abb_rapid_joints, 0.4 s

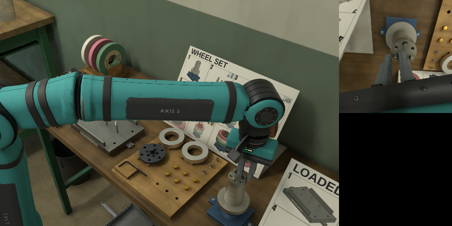R joints 59 2 94 0 84 -59, 380 -535 996, 0 0 -100, 0 100 0, 15. Base. Camera -211 -608 1644, 70 34 -62, 44 -90 0
MoveAbsJ [59.2,2.3,93.5,0.1,83.8,-59.3], vmax, fine, tool0;
g_MoveTo 14.5;
Set_base [0.0,0.0,0.0];

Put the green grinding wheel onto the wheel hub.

MoveAbsJ [57.8,1.6,91.8,0.1,86.3,-59.8], vmax, fine, tool0;
Set_base [0.1,0.2,0.0];
